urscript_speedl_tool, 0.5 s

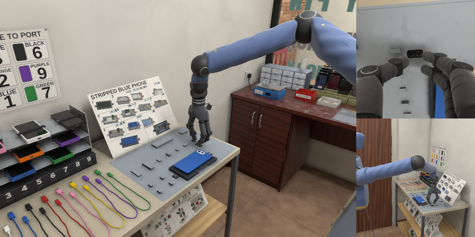R 90 595 1043, 1 100 -1, 63 -1 -78, 23, tips 0 -23 177, 15 22 178, -15 22 178. Base. Camera 636, 0 42 91, 100 1 0

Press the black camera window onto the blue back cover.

speedl(in_tool([-0.002, 0.001, 0.012, 0.01, 0.01, 0.00]), a=5)
rq_move(216)
set_thumb([0.000, 0.000, 0.000])
set_index([0.000, 0.000, 0.000])
set_middle([0.000, 0.000, 0.000])
set_base([0.000, 0.000, 0.000])
